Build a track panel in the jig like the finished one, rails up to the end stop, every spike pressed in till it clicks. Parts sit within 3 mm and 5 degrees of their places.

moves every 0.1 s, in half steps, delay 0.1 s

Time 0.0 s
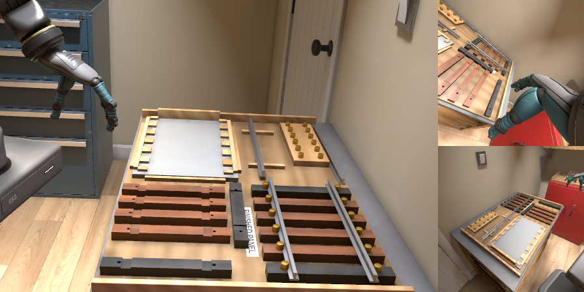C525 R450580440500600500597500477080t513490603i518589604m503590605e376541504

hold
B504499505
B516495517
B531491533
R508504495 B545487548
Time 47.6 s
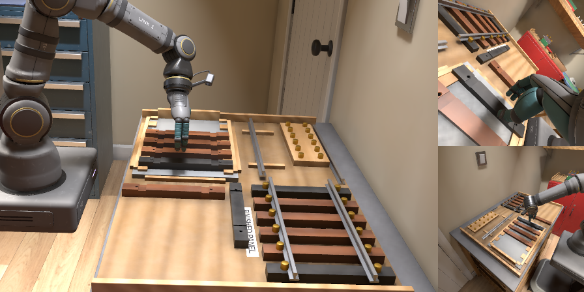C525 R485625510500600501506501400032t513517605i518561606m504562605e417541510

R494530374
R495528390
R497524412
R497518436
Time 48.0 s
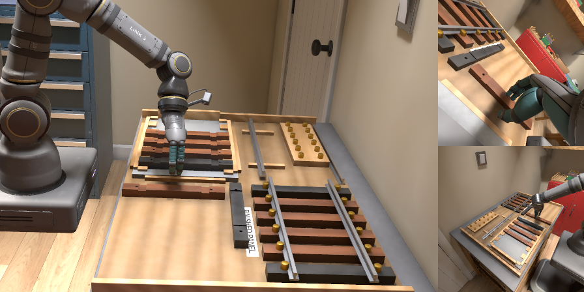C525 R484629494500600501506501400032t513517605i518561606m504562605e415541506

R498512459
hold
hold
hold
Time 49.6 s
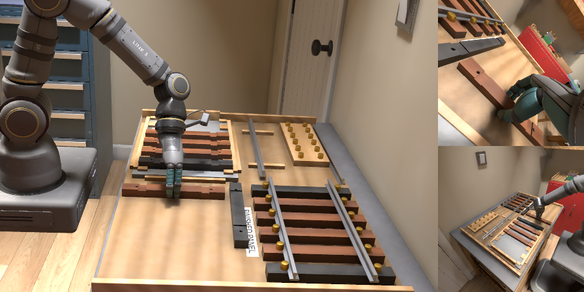C525 R484637489500600500506500400032t513517605i518561606m504562605e419542507

hold
Rt501511500i500495501m500495501
hold
Ri500494500m500495501
Rt501511499i500492499m500494500
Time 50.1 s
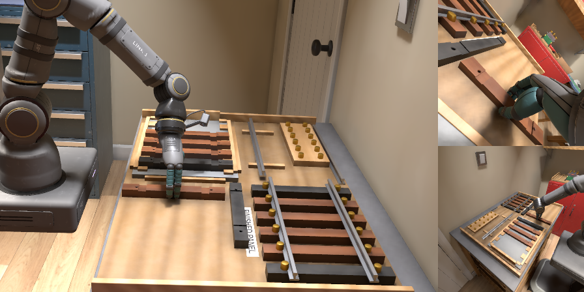C525 R484637489500600500506500400022t513523606i518558607m503558607e419542507

Rt502515497i500490498m499494500
Rt501516496m499493499
Rt501516496
Rt500516496m500493498
hold
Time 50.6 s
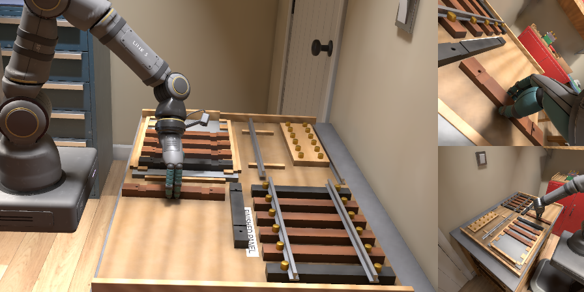C525 R484637489500600500506500400021t513524606i519558607m502557607e419542507

hold
R501480502
R503460508
R504436533502500499500
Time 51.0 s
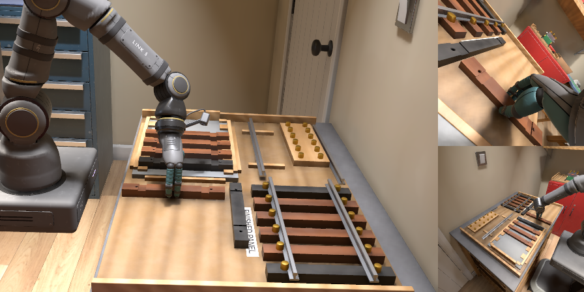C525 R484635489500600500506500400021t513524606i519558607m502557608e418541507

R504426563504500500500
R504434597506500499500
R506452619507500500500
R504474632507500500500
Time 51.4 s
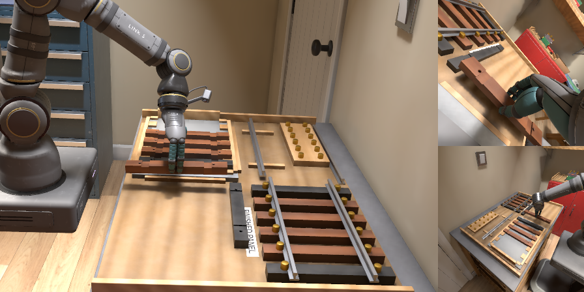C525 R485625502501600502506502400021t513524606i519558607m502557608e414540507

R506488638507500500500
R505496641507500500500
R505498641507500500500
R505500641509500499500
